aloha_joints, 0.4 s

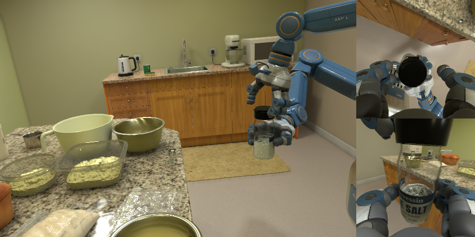R joints 35 49 53 126 -42 -32 62, 506 56 1010, 58 82 -5, 82 -58 0, 53, tips 0 -36 115, 15 39 117, -16 39 117. L joints -46 25 -26 82 -17 66 150, 515 60 1121, 32 2 -95, 55 -82 17, 76, tips 0 50 116, 15 -49 118, -15 -49 118. Torso joints 89. Camera 651 841 1338, 14 -94 -30, -99 -12 -8
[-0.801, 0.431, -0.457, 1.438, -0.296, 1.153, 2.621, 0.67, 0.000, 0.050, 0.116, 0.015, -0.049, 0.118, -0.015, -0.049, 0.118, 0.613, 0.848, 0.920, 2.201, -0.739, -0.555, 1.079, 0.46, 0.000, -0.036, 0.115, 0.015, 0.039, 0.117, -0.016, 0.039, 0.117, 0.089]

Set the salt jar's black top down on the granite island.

[-0.939, 0.268, -0.476, 1.806, -0.747, 0.753, 2.458, 0.67, 0.000, 0.050, 0.116, 0.015, -0.050, 0.118, -0.015, -0.050, 0.118, 0.613, 0.847, 0.920, 2.202, -0.739, -0.555, 1.080, 0.33, 0.000, -0.014, 0.106, 0.015, 0.018, 0.111, -0.015, 0.018, 0.111, 0.089]
